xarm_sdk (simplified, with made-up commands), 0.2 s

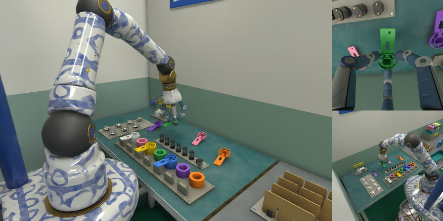R 532 154 83, 19 -3 -98, 60 79 9, 37, tips 0 -26 147, 22 13 147, -24 14 147. Base. Camera -41 -468 416, 61 73 -32, 77 -64 -1
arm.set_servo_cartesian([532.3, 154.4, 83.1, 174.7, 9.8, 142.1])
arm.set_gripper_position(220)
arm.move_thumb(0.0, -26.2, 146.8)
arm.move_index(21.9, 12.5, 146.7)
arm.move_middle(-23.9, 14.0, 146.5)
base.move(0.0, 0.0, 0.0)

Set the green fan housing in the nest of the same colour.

arm.set_servo_cartesian([490.5, 127.1, 87.8, 178.1, 4.1, 144.0])
arm.set_gripper_position(129)
arm.move_thumb(0.0, -17.9, 143.8)
arm.move_index(11.8, 6.6, 142.7)
arm.move_middle(-14.6, 8.4, 142.6)
base.move(0.2, 0.0, 0.0)
